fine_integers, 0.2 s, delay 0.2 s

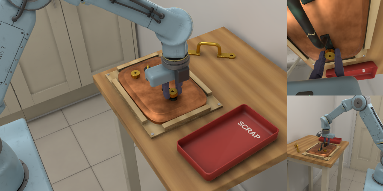R 567 -92 48, 0 -1 -100, 100 -4 0, 24. Camera 198 -744 709, 29 69 -67, 89 -45 -8
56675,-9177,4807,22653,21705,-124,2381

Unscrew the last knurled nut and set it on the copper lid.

56299,-8282,4814,10568,29603,-96,1456
